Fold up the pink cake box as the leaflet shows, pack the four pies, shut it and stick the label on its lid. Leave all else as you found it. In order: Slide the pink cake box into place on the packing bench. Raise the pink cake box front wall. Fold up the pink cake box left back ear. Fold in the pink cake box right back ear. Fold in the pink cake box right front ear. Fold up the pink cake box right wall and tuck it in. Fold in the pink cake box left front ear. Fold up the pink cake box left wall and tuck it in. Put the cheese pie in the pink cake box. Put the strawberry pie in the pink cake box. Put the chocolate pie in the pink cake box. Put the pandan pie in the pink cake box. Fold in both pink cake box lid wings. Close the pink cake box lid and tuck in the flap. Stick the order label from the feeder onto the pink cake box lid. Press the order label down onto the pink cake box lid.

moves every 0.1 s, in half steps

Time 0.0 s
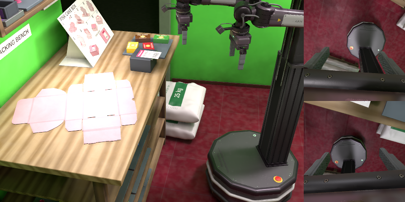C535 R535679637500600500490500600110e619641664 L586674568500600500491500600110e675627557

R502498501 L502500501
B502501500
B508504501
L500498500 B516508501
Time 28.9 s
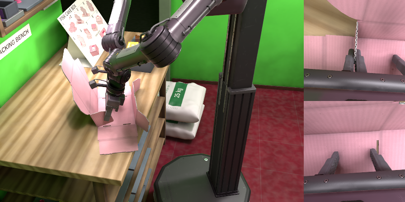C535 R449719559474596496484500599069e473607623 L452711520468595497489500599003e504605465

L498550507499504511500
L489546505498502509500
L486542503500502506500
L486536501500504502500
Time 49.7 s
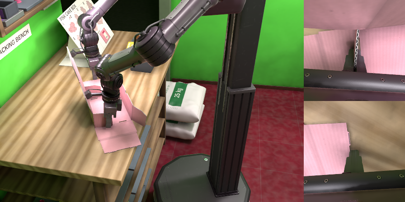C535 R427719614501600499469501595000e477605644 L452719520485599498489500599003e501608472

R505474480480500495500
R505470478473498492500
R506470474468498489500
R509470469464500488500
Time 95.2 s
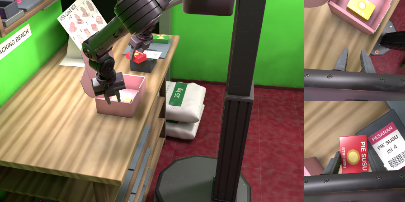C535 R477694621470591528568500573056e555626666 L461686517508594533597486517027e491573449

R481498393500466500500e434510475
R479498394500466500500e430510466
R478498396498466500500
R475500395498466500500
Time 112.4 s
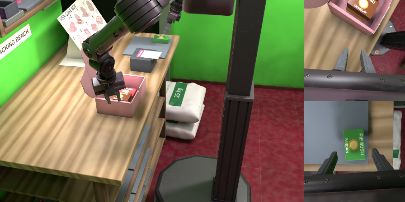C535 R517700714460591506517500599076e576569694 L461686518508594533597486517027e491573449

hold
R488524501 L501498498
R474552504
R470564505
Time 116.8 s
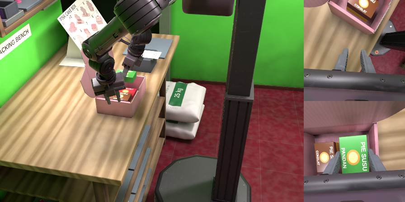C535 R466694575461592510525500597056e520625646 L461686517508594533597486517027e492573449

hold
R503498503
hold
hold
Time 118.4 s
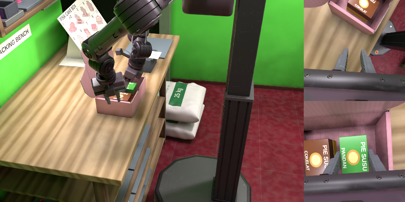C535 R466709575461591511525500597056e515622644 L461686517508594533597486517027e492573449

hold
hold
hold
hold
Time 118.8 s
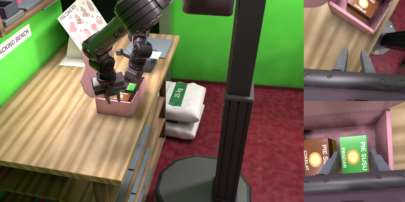C535 R466709575460591510525500597067e515622644 L461686517508594533597486517027e492573449

R500494502500500498500e495496497
R502464501499500494500e506504499
R502436500497500488500e522518497
R505440503495500479500e530530478
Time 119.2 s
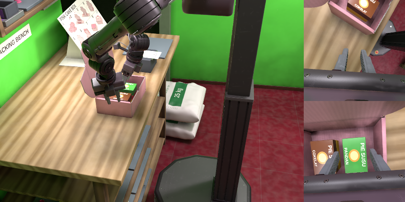C535 R466700575467594508525500597067e517624644 L461686517508594533597486517027e491572449

R509458512493500473500
R522474540495494479500
R534484568497488488500
R539494589499484496500
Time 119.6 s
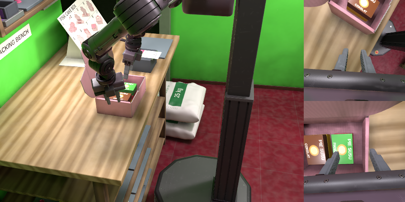C535 R471695585479598503519501598067e524627646 L461686517508594533597485517027e491573449

R541498597500480500500
R541500597500478500500
R537500596502478500500
R528500596502478500500
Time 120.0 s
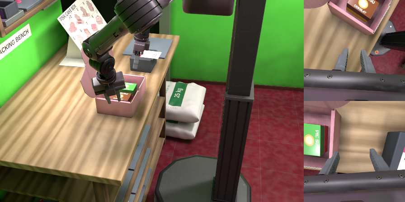C535 R479695607479598501502500600067e536620667 L461686518508594533597486517027e492572449

R525500597500478500500
R523500599500480500500e551436570
R522500594500484500500
R513498559
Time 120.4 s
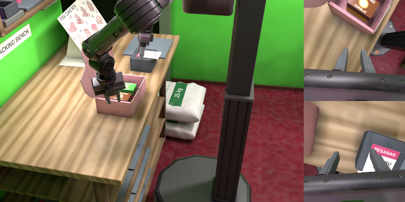C535 R483695627479598498489500599067e547607682 L461686517508594533597486517027e492572449

R507498519500498500500
hold
R501500498500500500500
hold
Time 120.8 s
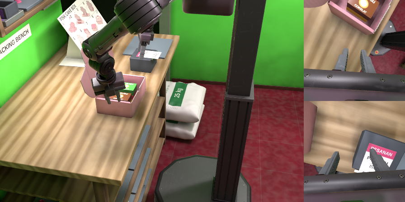C535 R483695628479598497488500599067e549606683 L461686517508594533597486517027e491572449

hold
hold
hold
R502500501
R502500501
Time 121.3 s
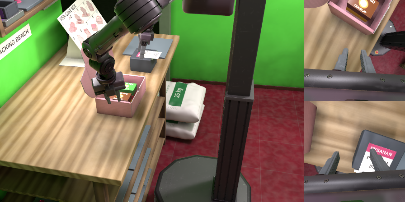C535 R483695628479598497488500599067e549606683 L461686517508594533597486517027e491572449

hold
hold
B499504499
B495515498
B489529495
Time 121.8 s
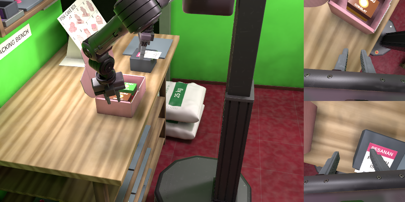C535 R484695627479598497489501599067e549605681 L461686516508594533597486517027e491572446

B485539494
B485541494
B487536495
B491524496
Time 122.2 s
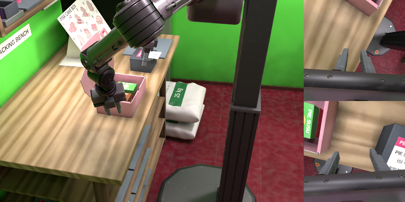C535 R488694607479598498490500600067e554606663 L463686497509594534598486515027e492572429

B497509498
hold
hold
hold
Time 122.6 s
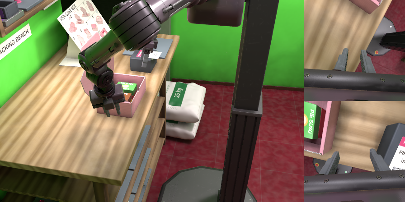C535 R487695609479598498491500600067e555605661 L462686499509594533598486515027e490573428

hold
hold
hold
hold
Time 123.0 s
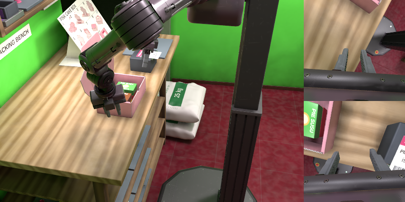C535 R488695606479598498491500600067e554605661 L463686496509594533598486515027e491572427

hold
hold
R495490505494486500463 L474482535511506501503
R486482503489472499500 L446468563523512502500
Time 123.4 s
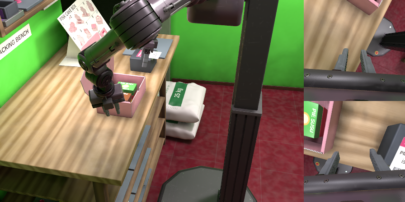C535 R487694607480598495486502599067e554605661 L460684500509593536598486513027e490573428

R481482505487468497500 L434464574527516501500
R481486505487470497500 L435466576527516501500
R481484507487470497500 L435466576527514501500
R485484506487468497500 L437466576527514501500e453504551
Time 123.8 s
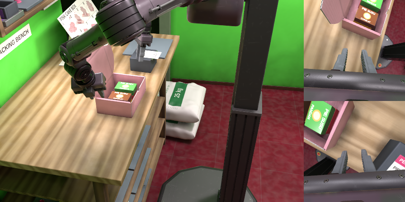C535 R482691608485597481463512592030e552602663 L445677517513584553599485498030e481574436

R485482506487468497500 L439464575525514502500
R483482504487470499500 L443466568523514502500
R474478504487472505500 L467480541515508502500
R467474506485474514500 L491492513506502500500
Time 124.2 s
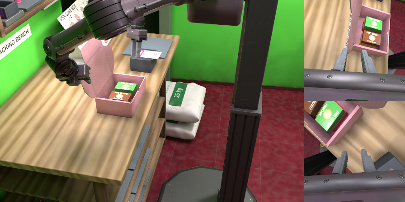C535 R477687610490594468443521579030e549600663 L433671530518574564598488486030e473575446

R465472507484478518500
R464468505485478520500
R460468504485478520500
R458468504483480521500
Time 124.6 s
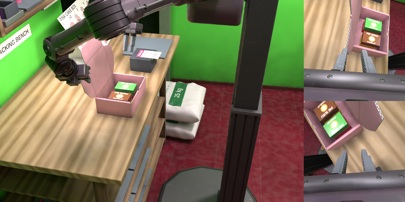C535 R469680611484588455427520565030e548598663 L433671530518574565598488486030e473575446

R458468504483480521500
R460468504485478520500
R462468503485478520500
R466468503485480520500
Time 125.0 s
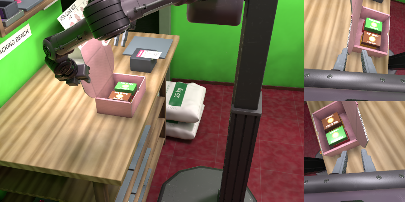C535 R459673612479578441415515550030e545598663 L433671530518574565598487487030e473576446

R480480501491488513500
R496492499 L502498500
hold
hold
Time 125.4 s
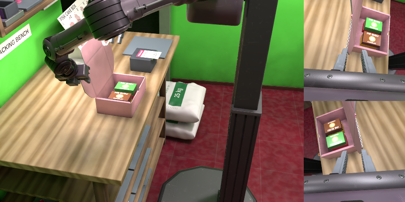C535 R456671612478574437411512544030e543598662 L433671530518574565598487487030e473576446

hold
hold
R501500498 L501500498
R501502498 L501502498
hold
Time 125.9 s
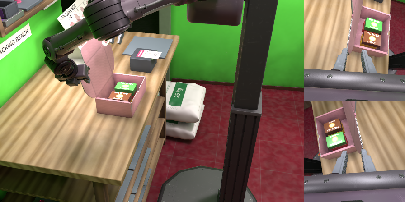C535 R456671612478574437411512545030e543598662 L432671530518574565598487487030e473576446

hold
hold
R494500501497490497500 L494500500500508498500
R482502502494480493500 L486502501500514494500
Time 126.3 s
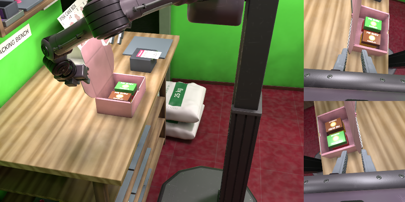C535 R455671612483574435409514540030e540598661 L432671530522574564598486483030e472576448

R474504502494476493500 L481504505499516490500
R478506502494478493494e412482462 L483506506500514492494
R489514488497486497500e439488470 L498514515501508496500
R499524471 L516526523
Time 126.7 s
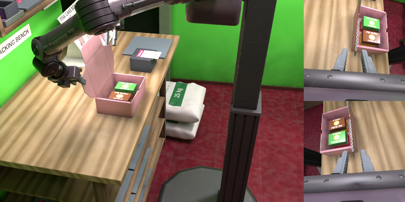C535 R450674611495572430406519527024e525596655 L429675533531572562595481475026e467577458

R507532463 L526532529
R506532466 L522530530
R501520479 L511518518
hold
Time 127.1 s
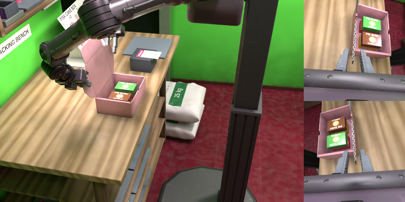C535 R450680605494572431406519527024e523599652 L432680538531572562595481475024e466582461

L500500500
R502498500500500500476 L502500500500500500476
R504496499 L504498499
hold
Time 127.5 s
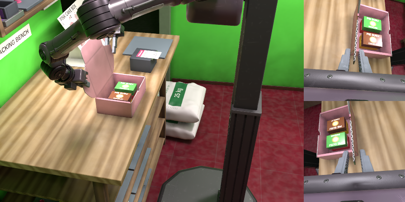C535 R450680605494572431406519527024e523599651 L432680538531572562595481475010e466582462

hold
hold
hold
R503500497500502502500 L504498499499498502500
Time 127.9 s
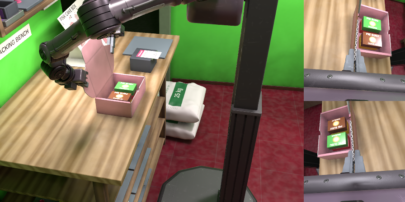C535 R450680605495572431406519527002e523599651 L432680538531572562595481475002e466582462

R509500496503514503500 L510498498497486505500
R517498494508528506500 L517498496496472509500
R521498493508536508500 L523496494499466511500
R520498491506536509500 L526498496499466511500
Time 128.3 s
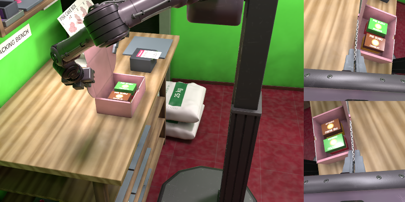C535 R453679604478575437412513546002e537602658 L435680537513575565599487495002e472582450

R518500491506536509500 L522498498498466509500
R516500490506536507500 L518498499500464508500
R516500490504536507500 L519500501500464508500e527502468
R518502489504536507500 L519500501500466508500
